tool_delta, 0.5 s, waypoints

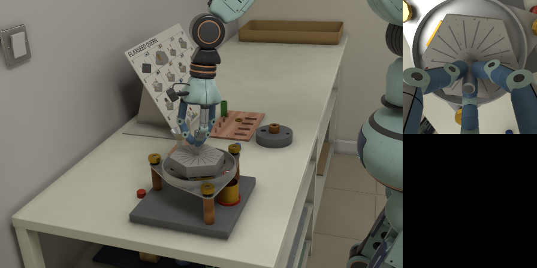R -33 466 999, -14 98 -13, -27 9 96, 6, tips 0 -11 146, 8 6 146, -11 6 146. Base. Camera 647, -2 41 91, 100 5 0

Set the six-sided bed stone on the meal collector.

R497501506500499499503t500517490i478486483m523488483 B500500500
